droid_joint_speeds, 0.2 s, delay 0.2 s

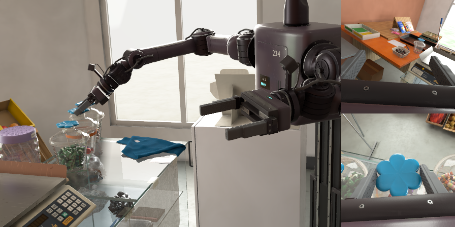R joints 85 85 -92 88 -33 -18 -77, 619 -576 179, 75 -26 -61, -32 -95 1, 73. L joints -1 35 52 126 -61 -21 -107, 514 447 376, 100 -2 -7, -2 -99 13, 110. Torso joints 843. Base. Camera 884 1260 638, -31 -91 -26, -94 34 -6

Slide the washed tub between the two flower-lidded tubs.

[-0.01, 0.00, -0.01, 0.00, 0.02, 0.00, 0.00, 0.41, 0.00, 0.00, 0.00, 0.00, 0.00, 0.00, 0.00, 0.00, 0.000, 0.000, 0.000, 0.00]
